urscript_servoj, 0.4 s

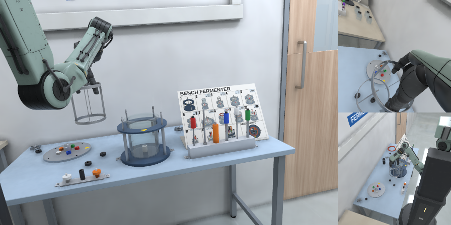R joints -63 8 120 40 -106 -52, 148 434 337, -3 6 -100, -69 72 7, 56, tips 10 -1 149, 29 96 153, 8 53 90, -13 49 80. Torso joints 825. Base. Camera 340 -532 439, 15 96 -24, 98 -18 -8
servoj([-1.1014, 0.1337, 2.0908, 0.6927, -1.8522, -0.9114])
rq_move(130)
set_thumb([0.010, -0.001, 0.149])
set_index([0.029, 0.096, 0.153])
set_middle([0.008, 0.053, 0.090])
set_ring([-0.013, 0.049, 0.080])
set_torso([0.825])
set_base([0.000, 0.000, 0.0000])

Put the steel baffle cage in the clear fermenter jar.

servoj([-0.9386, 0.3142, 1.9607, 0.7791, -1.9509, -0.9666])
rq_move(66)
set_thumb([0.007, -0.021, 0.143])
set_index([0.031, 0.114, 0.151])
set_middle([0.008, 0.053, 0.089])
set_ring([-0.013, 0.048, 0.080])
set_base([0.000, 0.000, -0.0003])
